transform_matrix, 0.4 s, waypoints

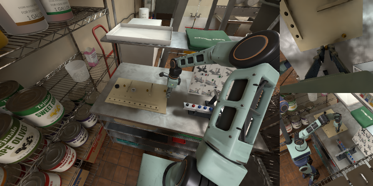R 558 67 68, 1 0 -100, 100 0 1, 16. Base. Camera -4 154 678, 65 16 -75, 24 -97 0
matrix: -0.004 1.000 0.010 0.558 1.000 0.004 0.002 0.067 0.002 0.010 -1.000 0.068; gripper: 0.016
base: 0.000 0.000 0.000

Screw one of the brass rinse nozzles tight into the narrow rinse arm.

matrix: -0.003 1.000 0.003 0.524 1.000 0.003 0.003 -0.019 0.003 0.003 -1.000 0.108; gripper: 0.000
